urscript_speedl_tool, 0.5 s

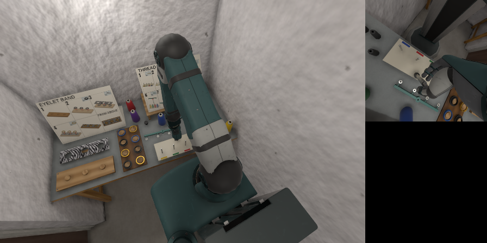R -37 870 462, -11 80 59, 15 60 -79, 27, tips 15 26 124, 22 67 125, 4 68 125. Base. Camera 1021, 0 86 52, 100 0 0

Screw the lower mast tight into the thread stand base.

speedl(in_tool([0.000, 0.000, 0.000, 0.00, 0.00, 0.00]), a=5)
rq_move(208)
set_thumb([0.000, -0.002, 0.000])
set_index([0.000, -0.022, 0.001])
set_middle([0.000, -0.020, -0.001])
set_base([0.000, 0.000, 0.000])
